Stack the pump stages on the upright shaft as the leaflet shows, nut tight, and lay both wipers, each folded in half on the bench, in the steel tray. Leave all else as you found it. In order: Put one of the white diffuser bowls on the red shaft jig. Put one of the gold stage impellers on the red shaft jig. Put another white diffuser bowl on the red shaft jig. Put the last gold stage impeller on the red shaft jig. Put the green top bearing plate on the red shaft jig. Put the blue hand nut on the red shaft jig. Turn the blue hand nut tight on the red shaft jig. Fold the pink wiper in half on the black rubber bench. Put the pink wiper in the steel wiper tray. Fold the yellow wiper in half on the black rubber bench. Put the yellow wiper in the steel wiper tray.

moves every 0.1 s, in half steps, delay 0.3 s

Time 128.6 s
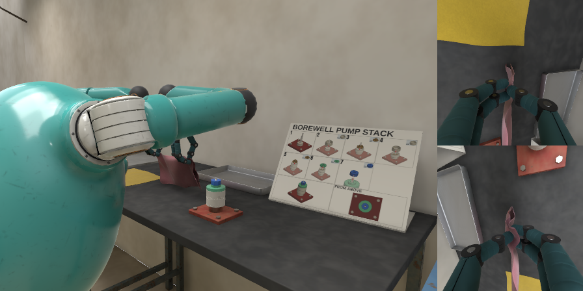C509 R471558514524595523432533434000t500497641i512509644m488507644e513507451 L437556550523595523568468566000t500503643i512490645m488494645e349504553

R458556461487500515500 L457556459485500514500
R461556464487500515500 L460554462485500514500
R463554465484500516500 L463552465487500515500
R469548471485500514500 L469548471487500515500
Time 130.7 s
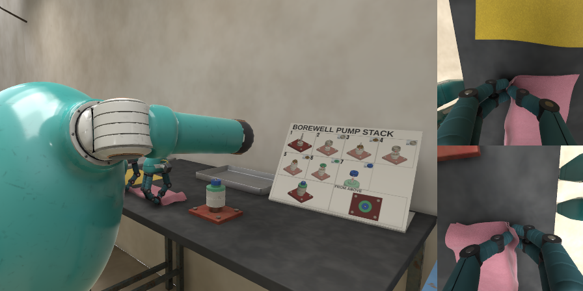C509 R450583494500600500428500431008t500488643i512514645m488513645e512526452 L416582530500600500572500569008t500511643i512485645m488488645e346511553

R500476500t500499500 L500476500t500501500i500498500e499480497
R500486500 L500486500e496486499
hold
hold
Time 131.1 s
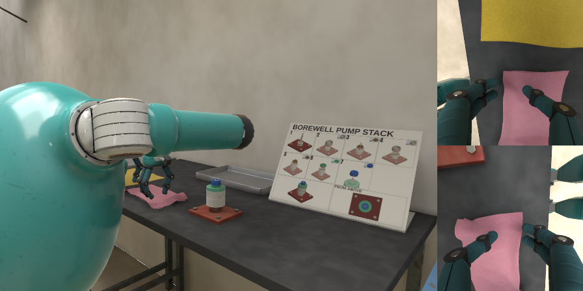C509 R450577494500600500428500431040t500471645i512528647m488528646e512522452 L416575530500600500572500569040t500529645i512472647m488472647e345507553

hold
R492518485500504500500 L495520496500504500500
R488534473500508500500 L490538492500508500500
R488542477500508500500 L492544491500508500500
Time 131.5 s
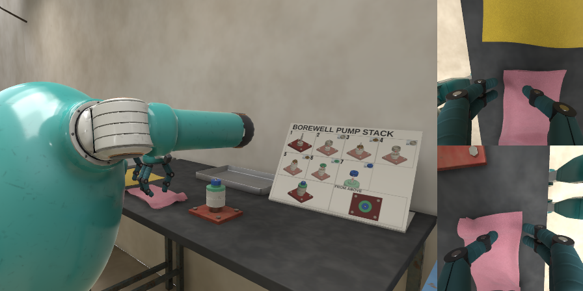C509 R450577494500600500427500431040t500471645i512528647m488528646e512522452 L416575530500600500572500569040t500529645i512472646m488472646e345507552

R495540490 L495538496
R499534497 L498530499
R500522500 L500518500
R500512500 L500510500
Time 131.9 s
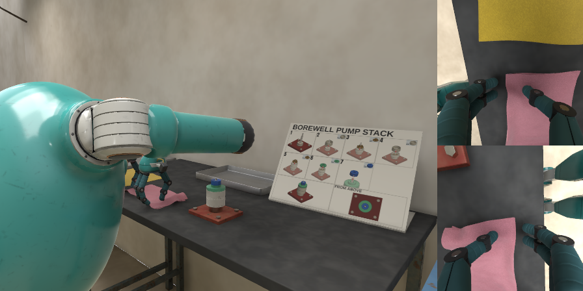C509 R448584490500600500425500434040t500471645i512528647m488528646e512527452 L414583529500600500575500566040t500529645i512472646m488472646e345511553

Ri500499500
hold
Rm500499501
R502510501t500503501i500497501m500497501 Lt500498501i500504500m500504500
